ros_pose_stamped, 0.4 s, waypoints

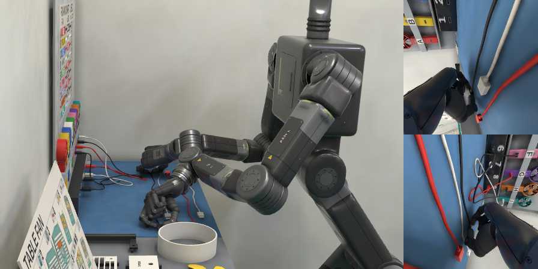R 423 -327 4, 6 -76 -64, 100 8 0, 1, tips 17 37 106, 19 60 108, 6 44 63, -10 41 57, -21 41 51. L 423 171 5, -4 76 -65, -100 -5 0, 4, tips 17 -35 106, 18 -62 108, 6 -45 63, -10 -42 57, -22 -42 51. Base. Camera 546 1599 601, -15 -96 -23, -99 14 6
right_pose: {position: {x: 0.4232, y: -0.3271, z: 0.0040}, orientation: {x: 0.613, y: 0.668, z: -0.287, w: 0.310}}
right_gripper: {position: 0.0006}
right_thumb: {thumb_x: 0.0174, thumb_y: 0.0367, thumb_z: 0.1058}
right_index: {index_x: 0.0186, index_y: 0.0604, index_z: 0.1078}
right_middle: {middle_x: 0.0065, middle_y: 0.0443, middle_z: 0.0633}
right_ring: {ring_x: -0.0101, ring_y: 0.0414, ring_z: 0.0567}
right_little: {little_x: -0.0215, little_y: 0.0409, little_z: 0.0515}
left_pose: {position: {x: 0.4225, y: 0.1712, z: 0.0047}, orientation: {x: -0.656, y: 0.627, z: 0.306, w: 0.289}}
left_gripper: {position: 0.0039}
left_thumb: {thumb_x: 0.0174, thumb_y: -0.0346, thumb_z: 0.1062}
left_index: {index_x: 0.0178, index_y: -0.0622, index_z: 0.1079}
left_middle: {middle_x: 0.0064, middle_y: -0.0447, middle_z: 0.0632}
left_ring: {ring_x: -0.0101, ring_y: -0.0419, ring_z: 0.0567}
left_little: {little_x: -0.0217, little_y: -0.0416, little_z: 0.0514}
base: {forward: 0.0000, left: 0.0000, turn_left: 0.000}

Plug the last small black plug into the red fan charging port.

right_pose: {position: {x: 0.4248, y: -0.3169, z: 0.0656}, orientation: {x: 0.615, y: 0.667, z: -0.286, w: 0.310}}
right_thumb: {thumb_x: 0.0195, thumb_y: 0.0466, thumb_z: 0.0999}
right_index: {index_x: 0.0205, index_y: 0.0483, index_z: 0.1019}
right_middle: {middle_x: 0.0065, middle_y: 0.0457, middle_z: 0.0608}
right_ring: {ring_x: -0.0102, ring_y: 0.0427, ring_z: 0.0544}
right_little: {little_x: -0.0217, little_y: 0.0423, little_z: 0.0501}
left_pose: {position: {x: 0.4243, y: 0.1575, z: 0.0666}, orientation: {x: -0.655, y: 0.627, z: 0.307, w: 0.290}}
left_gripper: {position: 0.0000}
left_thumb: {thumb_x: 0.0186, thumb_y: -0.0425, thumb_z: 0.1013}
left_index: {index_x: 0.0198, index_y: -0.0511, index_z: 0.1029}
left_middle: {middle_x: 0.0064, middle_y: -0.0458, middle_z: 0.0610}
left_ring: {ring_x: -0.0102, ring_y: -0.0430, ring_z: 0.0547}
left_little: {little_x: -0.0214, little_y: -0.0417, little_z: 0.0509}
base: {forward: 0.0004, left: -0.0003, turn_left: 0.000}
